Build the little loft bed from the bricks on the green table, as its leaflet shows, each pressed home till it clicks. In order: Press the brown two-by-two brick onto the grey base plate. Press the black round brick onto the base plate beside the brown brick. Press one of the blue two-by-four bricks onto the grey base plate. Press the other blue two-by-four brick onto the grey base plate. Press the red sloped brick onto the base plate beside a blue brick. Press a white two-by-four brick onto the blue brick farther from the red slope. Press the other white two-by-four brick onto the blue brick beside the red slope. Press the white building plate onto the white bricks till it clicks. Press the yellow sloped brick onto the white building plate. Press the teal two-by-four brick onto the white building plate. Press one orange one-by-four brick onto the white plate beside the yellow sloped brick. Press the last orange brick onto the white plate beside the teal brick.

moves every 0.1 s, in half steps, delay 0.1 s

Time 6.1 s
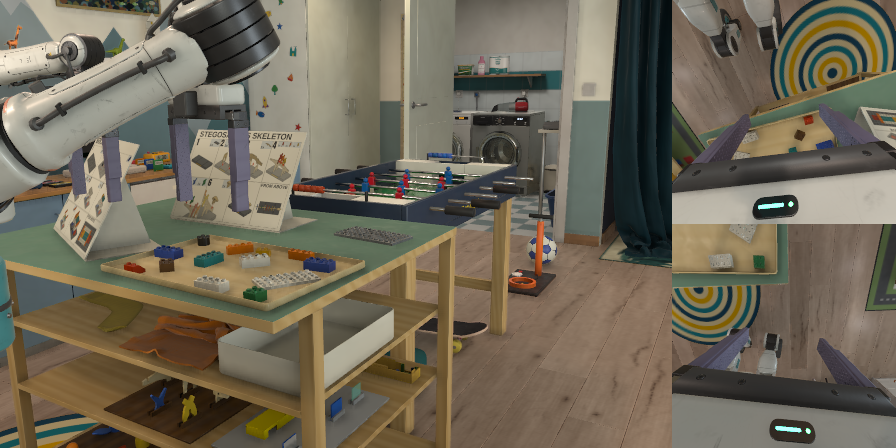C512 R451540485500600500573500432128e472483414 L384547548500600500427500568128e312490568

hold
B501500498
B502500493
B503500486
B505500479
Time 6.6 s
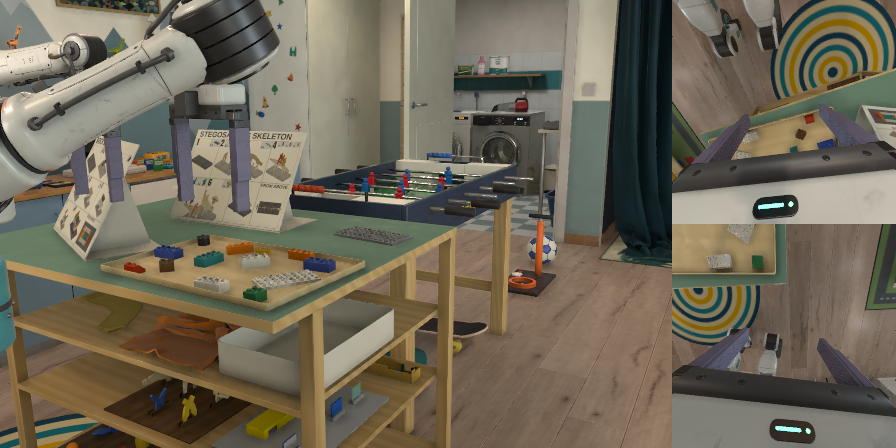C512 R453540484500600500571500430128e472483412 L387547548500600500428500570128e315490569

B508500472
L502500500 B510500466
B511499460
R502500498 B512499454
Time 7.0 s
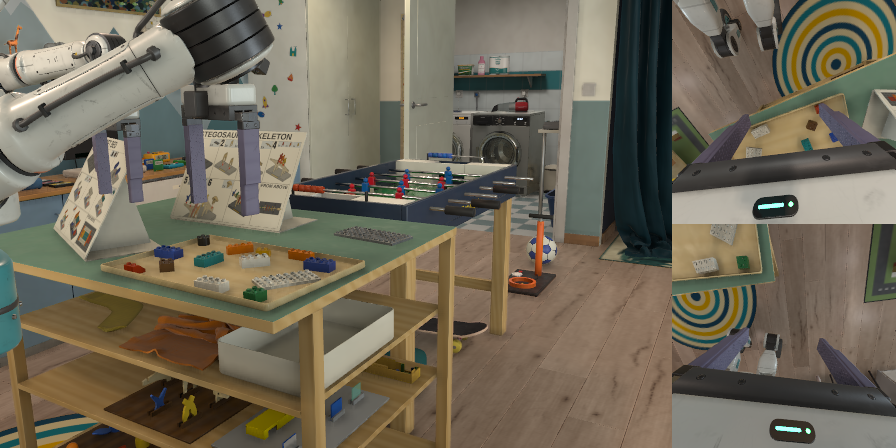C512 R458540477500600500565500424128e471483406 L398547547500600500434500576128e326490573

B514499447
B516500442
L502500500 B517499437
B518499433
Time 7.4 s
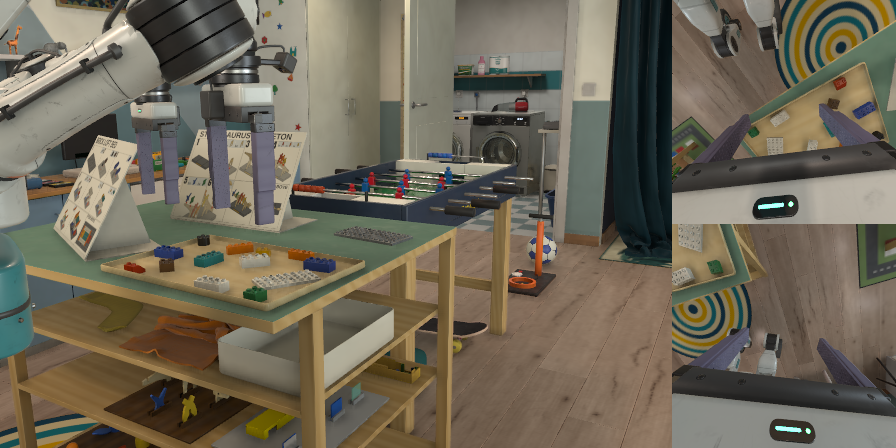C512 R468540461500600500550500413128e467483386 L422547541500600500450500587128e359490580

R500500498 B519499429
B520499426
B521498423
B521498420
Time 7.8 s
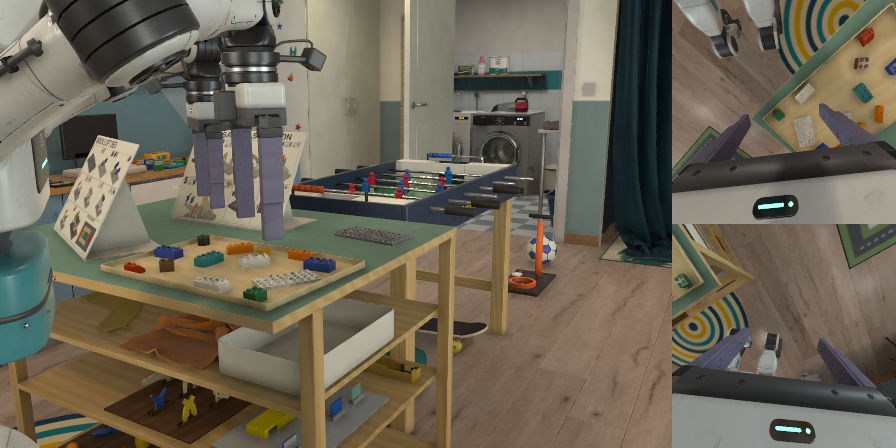C512 R475540440500600500529500404128e458483367 L449547528500600500470500596128e396490580

B522498418
B522498416
B523498416
B523499416
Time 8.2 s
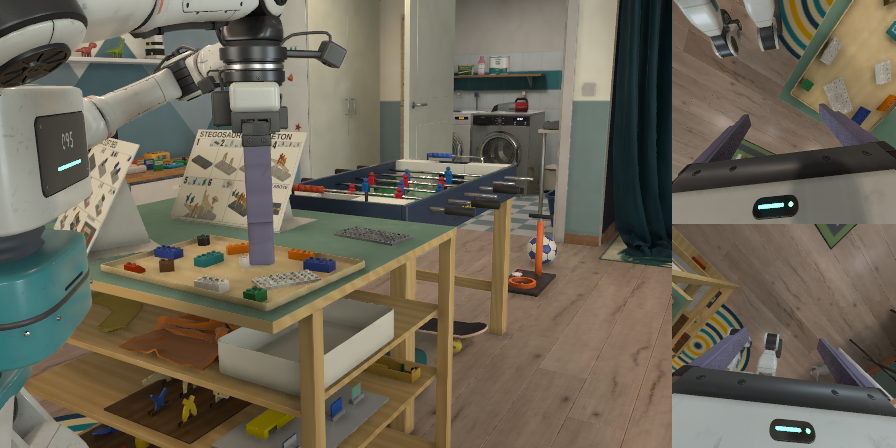C512 R477540414500600500504500400128e442483348 L474547506500600500495500600128e436490570

B522499416
B522498417
B522498419
B521498421
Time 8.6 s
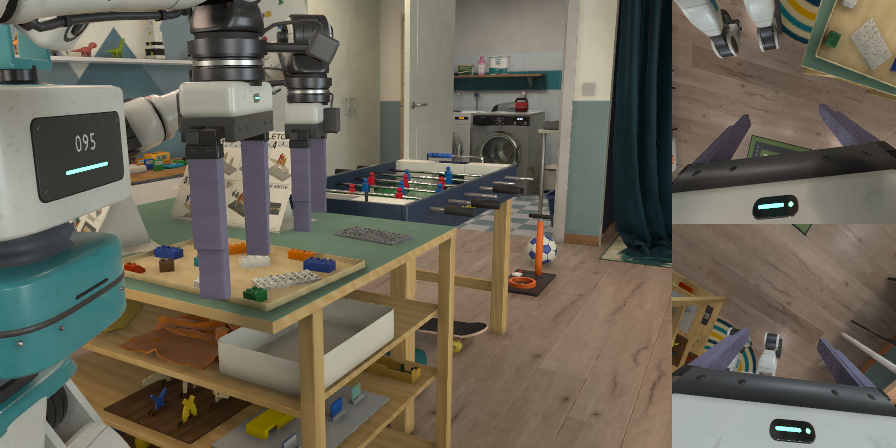C512 R473540389500600500479500402128e423483335 L493547479500600500521500598128e472490551

B520499423
B520499427
B519499431
B518499435
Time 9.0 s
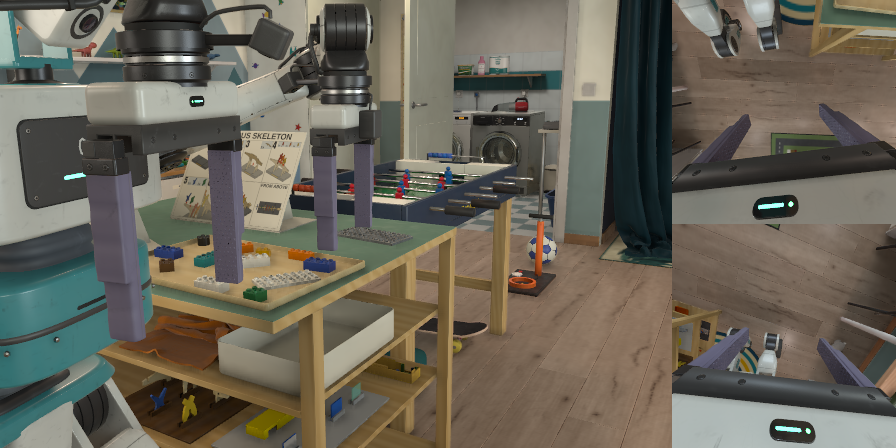C512 R465540369500600500458500409128e403483327 L504547452500600500542500591128e499490526

B516499439
B515499444
B513499450
B512499456
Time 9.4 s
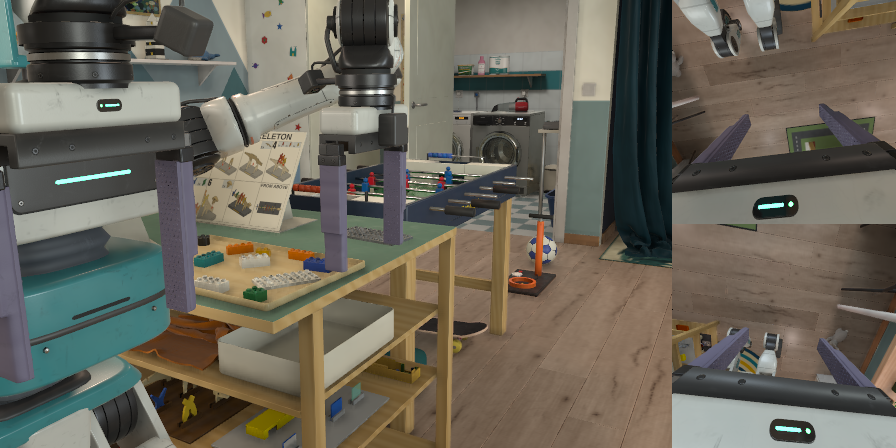C512 R455540354500600500443500418128e387483323 L508547430500600500557500582128e516490503

L500500502 B510500462
B508500468
R502500502 B507500475
B505500482
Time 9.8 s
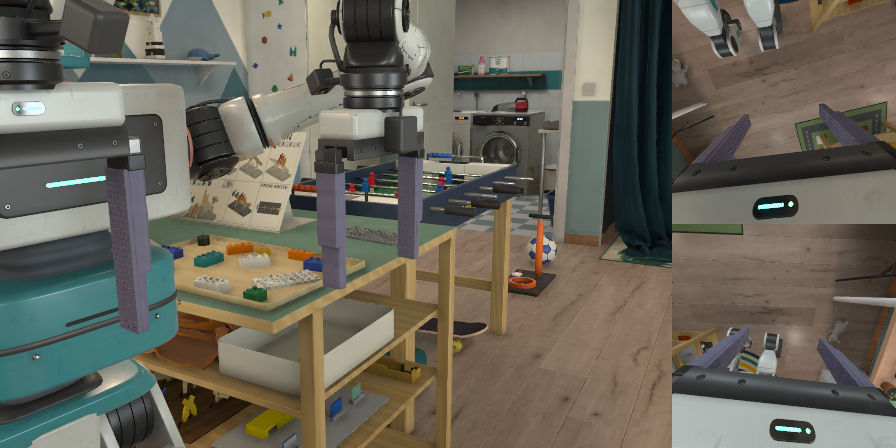C512 R448540347500600500435500424128e378483323 L508547417500600500565500576128e524490489

L500500502 B503500489
L500500502
B502500502
B505500507
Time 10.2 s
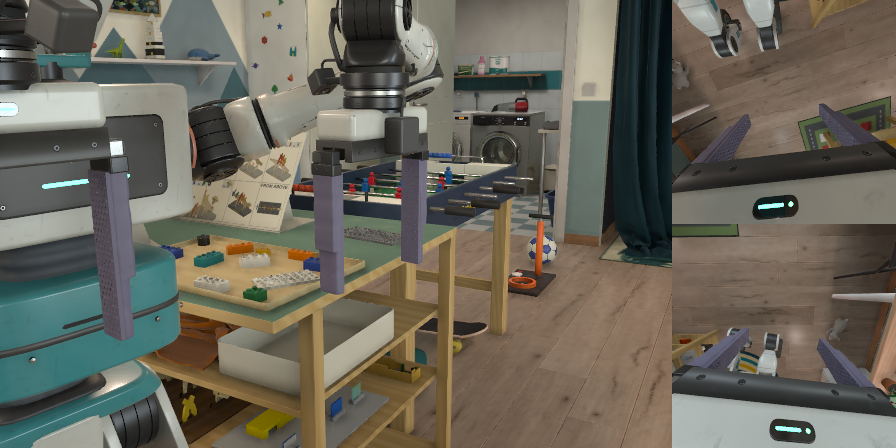C512 R447540346500600500434500425128e377483323 L508547414500600500566500575128e526490487

B508500511
B511500515
B515500520
R502500502 B518501525
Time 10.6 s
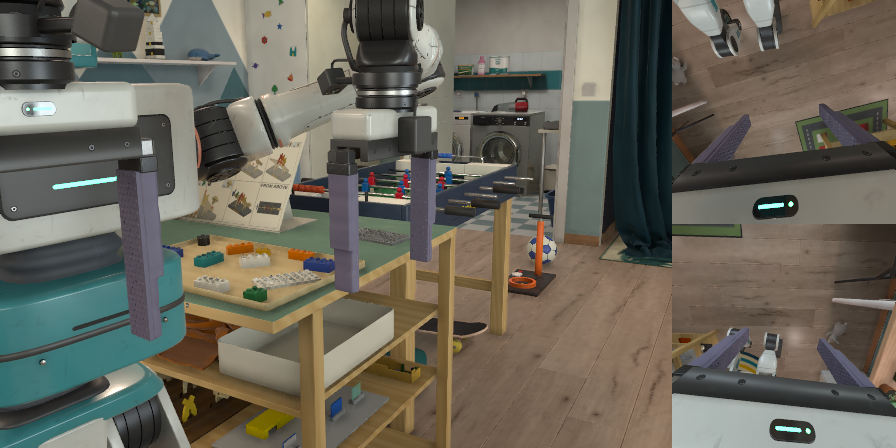C512 R455540345500600500437500422128e386483319 L513547416500600500563500578128e527490489

B521501529
L500500502 B525501533
L500500502 B528501538
B530501542
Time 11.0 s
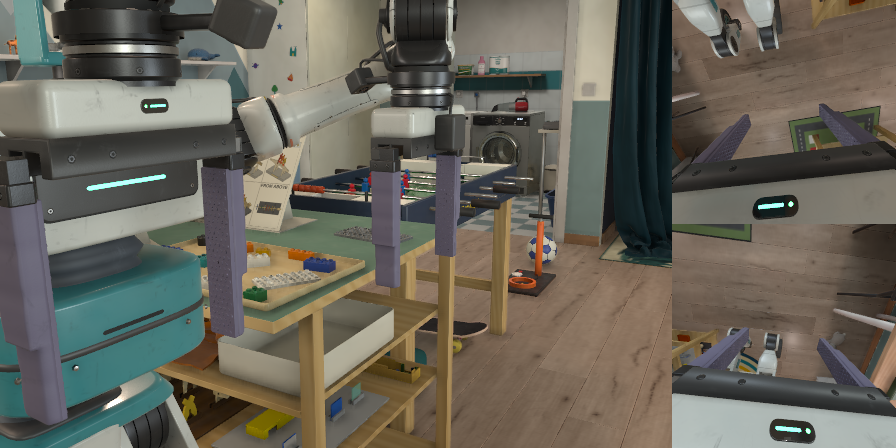C512 R474540344500600500445500416128e407483311 L524547421500600500555500584128e531490495

B533501546
B536501549
B539502553
B541502557
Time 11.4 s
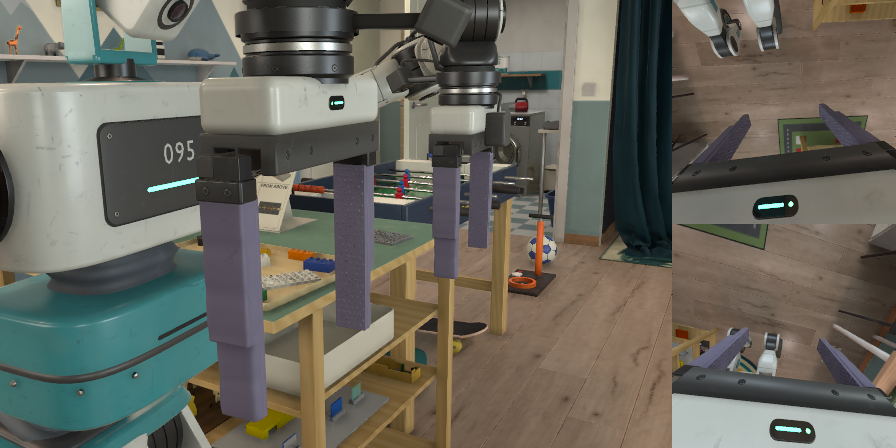C512 R500540346500600500458500409128e439483304 L539547430500600500542500591128e534491504

B544503561
B546503564
B548503566
R502500502 L500500502 B550503569
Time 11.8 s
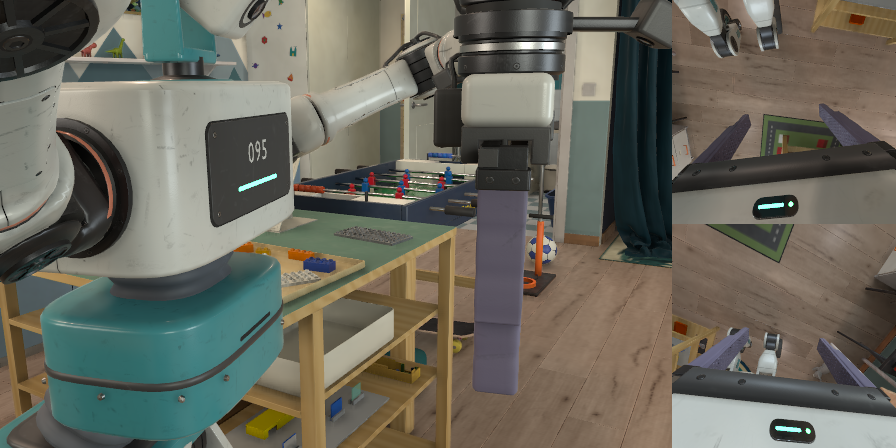C512 R534540355500600500476500403128e482483302 L556547444500600500523500597128e537491516

B552503572
B554504575
B556504577
B557504579
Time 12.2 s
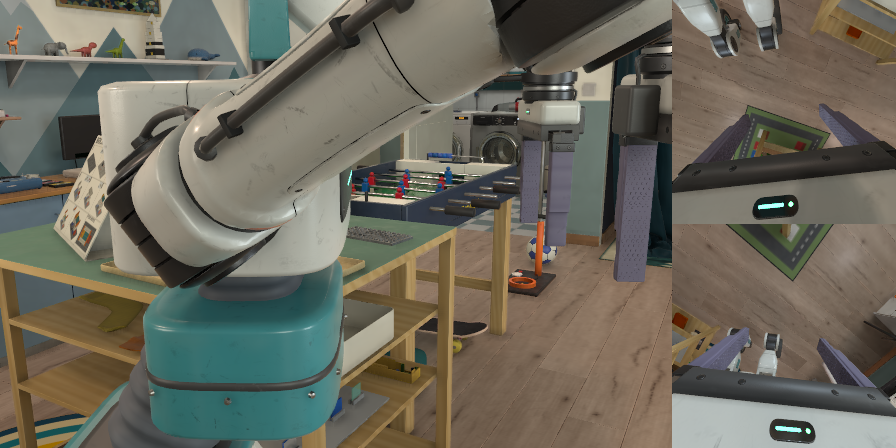C512 R571540373500600500499500400128e532483310 L572547465500600500501500600128e537491531

B559504581
B560505583
B561505584
B561505585
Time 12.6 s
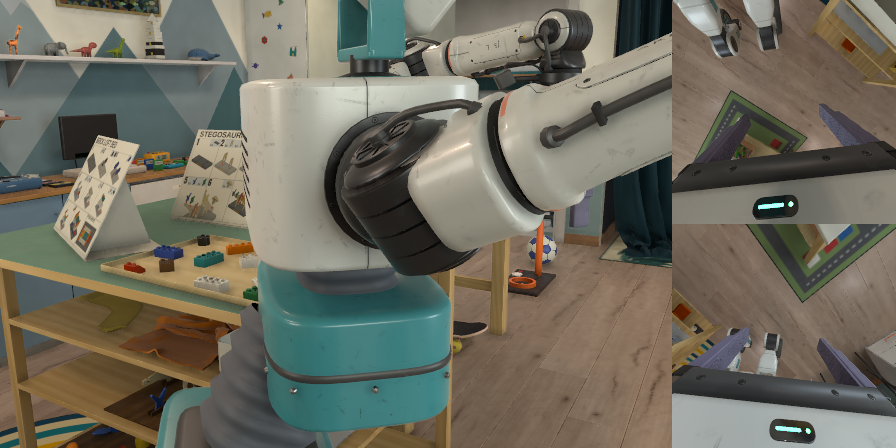C512 R605540403500600500524500403128e584483332 L583547492500600500476500597128e533491547

B562505585
B562505586
B563505587
B563505587
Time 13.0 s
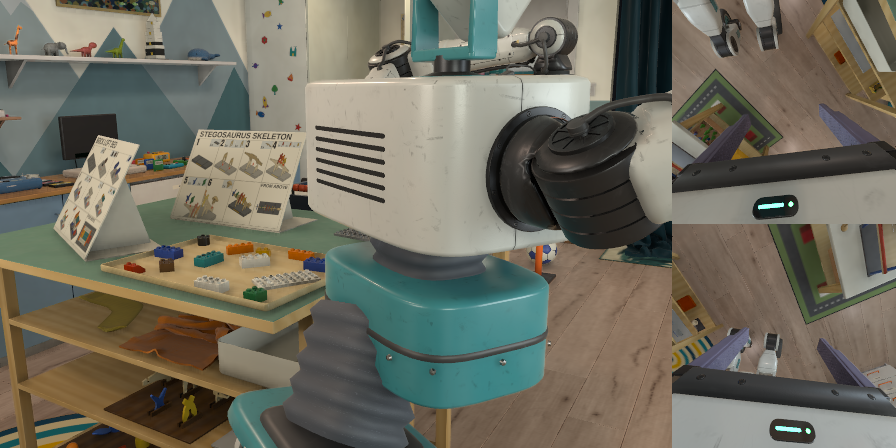C512 R632540441500600500548500412128e630483367 L588547522500600500452500588128e525491562

B563505587
B562505586
B562505586
B561505585
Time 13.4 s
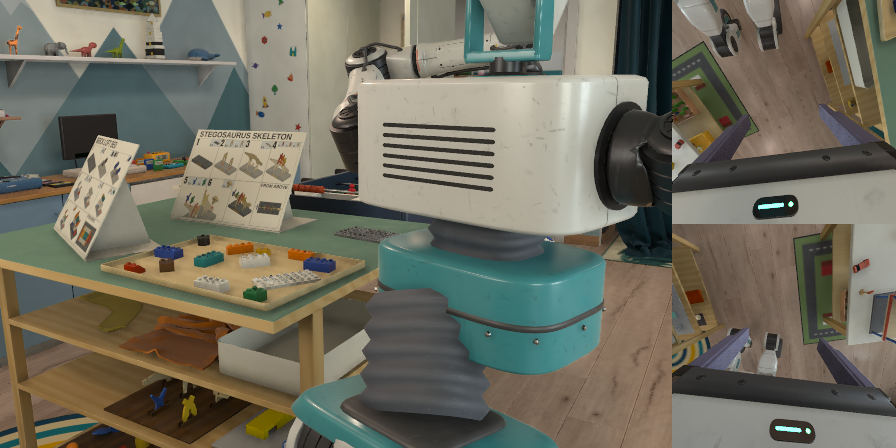C512 R648540486500600500569500428128e666483414 L584547552500600500430500572128e513491575

B561505584
B560504583
B559504581
B557504579
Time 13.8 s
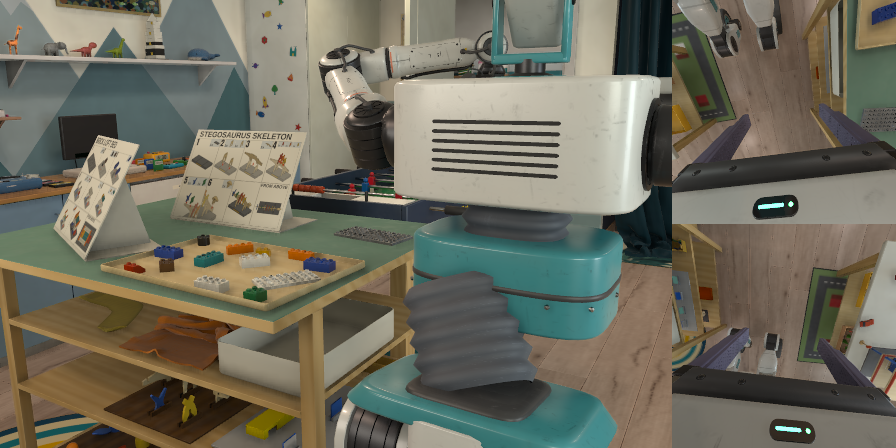C512 R652540532500600500585500448128e687483466 L574547579500600500415500552128e499491583

B556504577
B554504575
B552504573
B551503570
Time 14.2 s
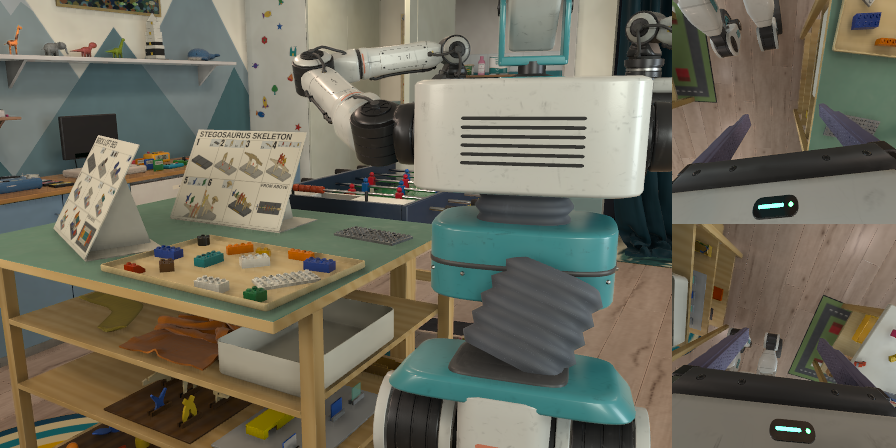C512 R646540572500600500595500469128e695483516 L559547601500600500405500531128e485491588

B549503567
B546503564
B544503561
B542502558
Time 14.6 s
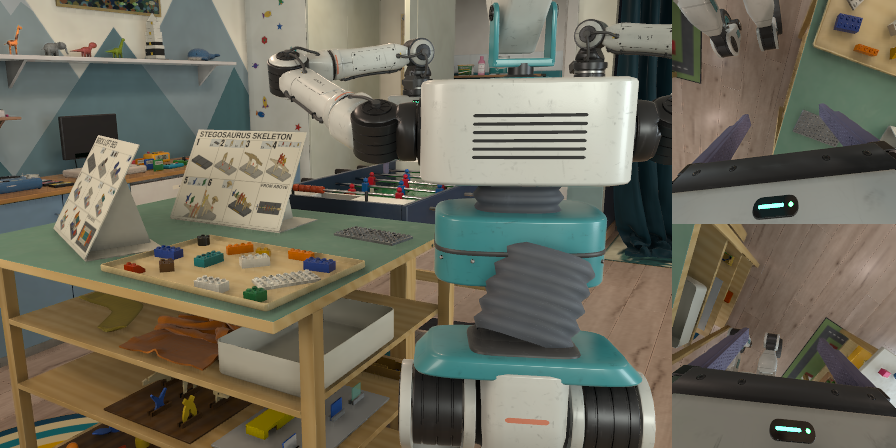C512 R633540606500600500599500488128e692483560 L542547617500600500401500512128e472491589

B539501554
B536501550
B534502546
L500500500 B531502543
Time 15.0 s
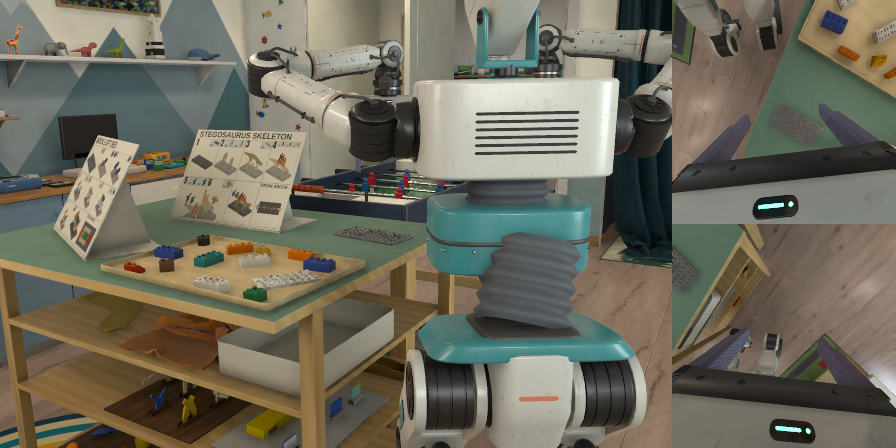C512 R619540630500600500600500503128e684483594 L527547626500600500400500497128e462491589

R502500500 B528501539
B525500534
L502500500 B521500530
B518501525
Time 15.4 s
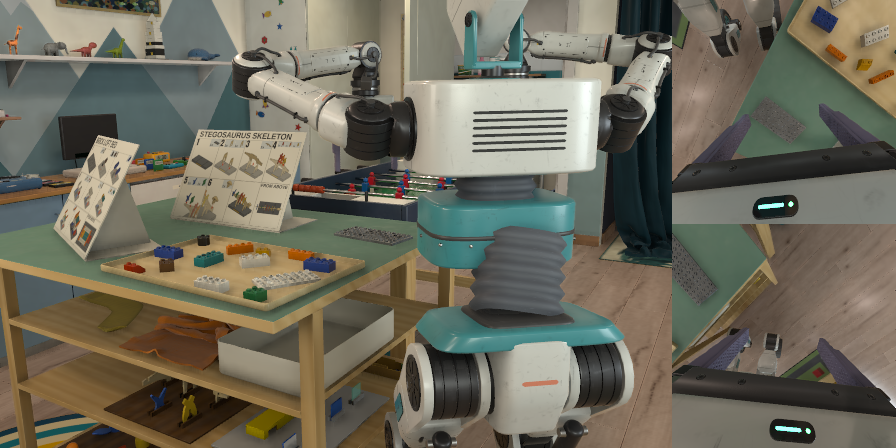C512 R607540645500600500599500514128e675483616 L516547632500600500401500486128e456491587

B515501521
B512500517
R502500500 L502500500 B509500512
B506500507
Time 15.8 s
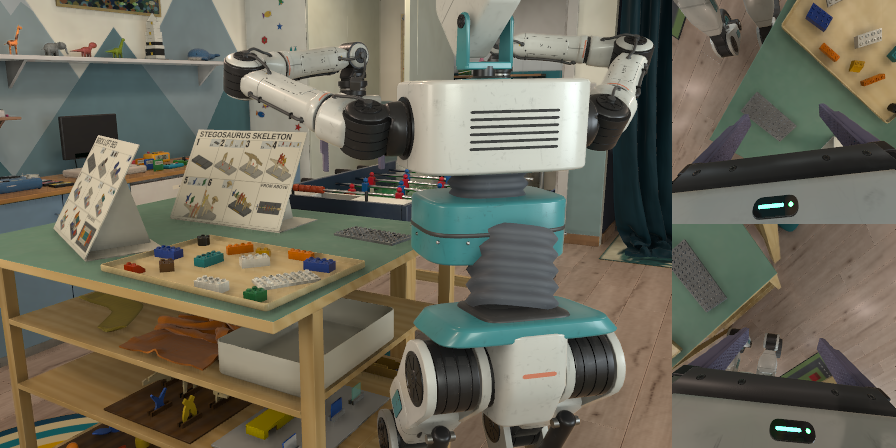C512 R600540652500600500598500519128e670483627 L510547634500600500402500480128e452491586

hold
hold
hold
R509500494 L489502494500500500460
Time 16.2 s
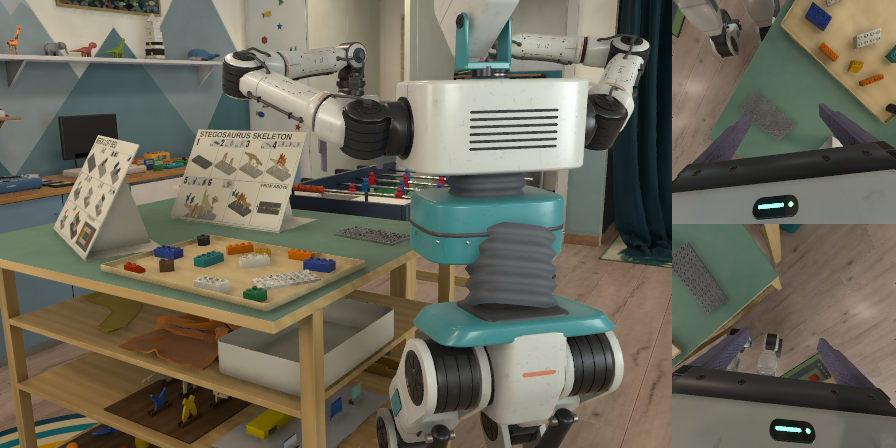C512 R600540652500600500598500520128e670483628 L509547634500600500402500480128e452491587

R522500486500502500500 L472508488500498500460
R535500478 L450514476500490500460
R541500475500502500500 L430518464500480500500
R533500481500502500500 L414520457500468500460
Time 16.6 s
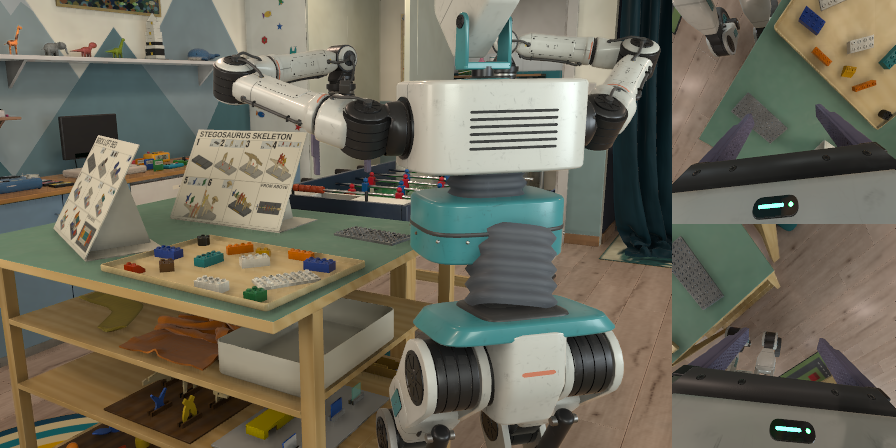C512 R606540648500600500598500518128e676485624 L499550629500600500404500473094e445495578

R520500487500502500500 L410522455500458500460
R509500494 L408524454498456500473e466532412
R504500497 L408524454498456500500
L408524456500456502500
